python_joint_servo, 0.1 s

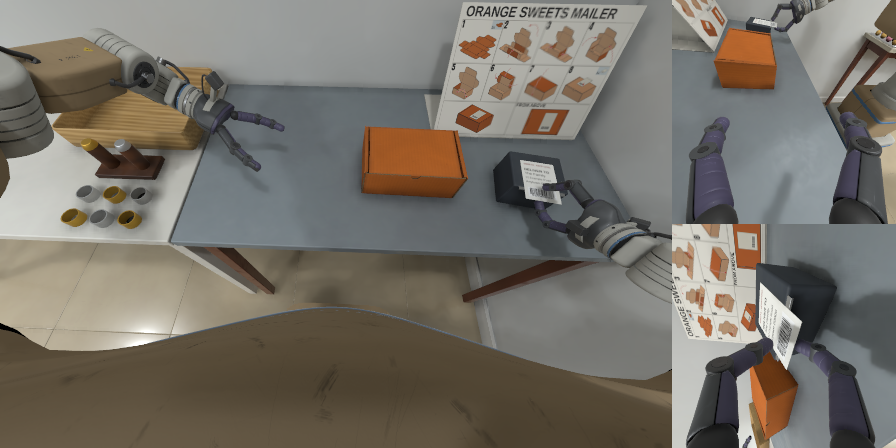R joints 76 92 -132 120 29 -19 -107, 401 -451 882, 87 10 -49, -49 -5 -87, 24, tips 0 -21 146, 0 20 147. L joints 87 27 -116 44 -34 79 138, 474 170 940, -22 -87 -44, -97 15 20, 126, tips 0 74 146, 0 -74 147. Torso joints 489. Base. Head 3 63. Camera 85 1 1338, 45 2 -89, 4 -100 0
right.servo_j([1.330, 1.602, -2.299, 2.091, 0.505, -0.332, -1.873])
right.gripper.move(0.024)
right.move_thumb(0.000, -0.021, 0.146)
right.move_index(0.000, 0.020, 0.147)
left.servo_j([1.516, 0.475, -2.031, 0.762, -0.594, 1.379, 2.407])
left.gripper.move(0.126)
left.move_thumb(0.000, 0.074, 0.146)
left.move_index(0.000, -0.074, 0.147)
torso.move(0.489)
base.move(0.000, 0.000, 0.000)
head.move(0.044, 1.103)

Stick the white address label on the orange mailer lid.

right.gripper.move(0.016)
right.move_thumb(0.000, -0.016, 0.146)
right.move_index(0.000, 0.015, 0.147)
left.move_thumb(0.000, 0.074, 0.147)
left.move_index(0.000, -0.073, 0.146)
